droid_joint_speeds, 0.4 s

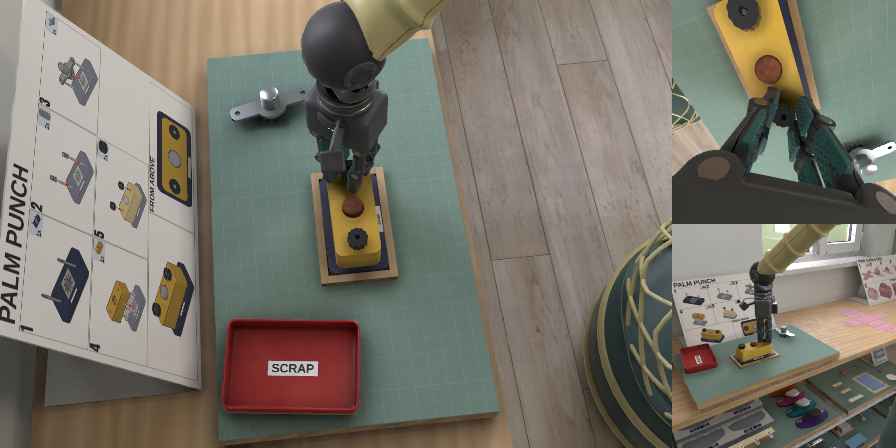R joints 141 -6 18 89 -9 -52 143, 794 -7 104, 0 0 -100, 87 -50 0, 22. Torso joints 456. Camera 791 509 964, 2 -45 -89, -100 1 -3

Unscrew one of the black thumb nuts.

[-0.15, 0.35, 0.42, 0.01, -0.68, -0.12, -1.60, 0.84, 0.000]
